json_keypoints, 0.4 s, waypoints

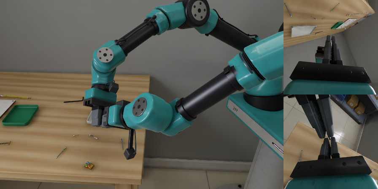R 816 -14 177, 27 68 -68, 83 18 52, 6. L 792 23 203, 50 -68 -54, 83 18 53, 4. Camera 866 622 664, -25 -81 -52, -95 30 -1
{"right": {"points": [783.5, -95.8, 257.7, 805.6, -16.0, 169.8, 827.3, -11.3, 183.4]}, "left": {"points": [731.9, 104.4, 267.6, 801.7, 25.1, 209.4, 781.7, 20.6, 196.5]}}

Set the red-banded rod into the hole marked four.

{"right": {"points": [785.2, -97.3, 253.7, 798.1, -19.9, 159.6, 839.8, -11.2, 185.7]}, "left": {"points": [728.7, 107.5, 271.5, 796.8, 27.8, 212.3, 780.0, 24.1, 201.5]}}
